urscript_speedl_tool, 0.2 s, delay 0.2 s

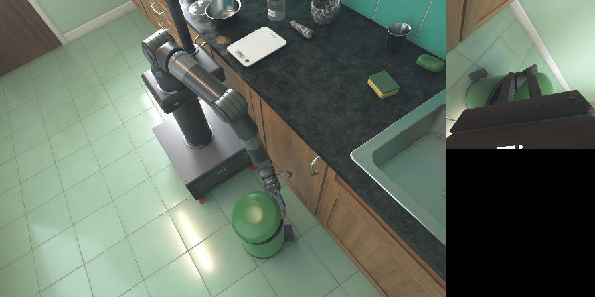R 31 1298 476, 32 60 -74, -8 -76 -65, 25. Camera 1722, -16 83 53, 98 19 0

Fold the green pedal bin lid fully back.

speedl(in_tool([-0.010, 0.080, -0.071, -0.05, -0.03, 0.62]), a=5)
rq_move(203)
